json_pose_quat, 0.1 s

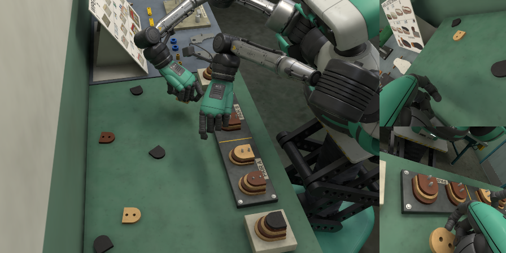R 514 -145 908, 1 0 -100, -75 67 -1, 23, tips 17 21 106, 17 73 108, 6 45 65, -10 42 58, -22 41 52. L 491 28 946, 0 0 -100, -56 -83 0, 37, tips 15 -12 113, 15 -83 117, 6 -43 74, -10 -40 66, -21 -39 60. Camera 711 658 1624, -18 -68 -71, -96 27 -1
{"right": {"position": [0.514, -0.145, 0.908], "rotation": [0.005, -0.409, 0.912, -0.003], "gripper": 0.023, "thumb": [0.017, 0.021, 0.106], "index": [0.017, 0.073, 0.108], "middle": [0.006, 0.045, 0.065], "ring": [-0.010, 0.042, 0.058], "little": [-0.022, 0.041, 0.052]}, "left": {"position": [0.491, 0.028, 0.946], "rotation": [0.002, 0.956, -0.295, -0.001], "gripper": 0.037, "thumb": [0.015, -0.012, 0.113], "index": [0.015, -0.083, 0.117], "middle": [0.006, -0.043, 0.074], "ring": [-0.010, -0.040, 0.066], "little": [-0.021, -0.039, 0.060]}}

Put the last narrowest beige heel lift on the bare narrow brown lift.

{"right": {"position": [0.493, -0.142, 0.912], "rotation": [0.001, -0.569, 0.822, 0.001], "gripper": 0.008, "thumb": [0.017, 0.023, 0.105], "index": [0.018, 0.068, 0.106], "middle": [0.006, 0.044, 0.066]}, "left": {"position": [0.538, 0.058, 0.944], "rotation": [-0.001, 0.913, -0.407, 0.003], "gripper": 0.034, "thumb": [0.015, -0.015, 0.111], "index": [0.015, -0.082, 0.116]}}
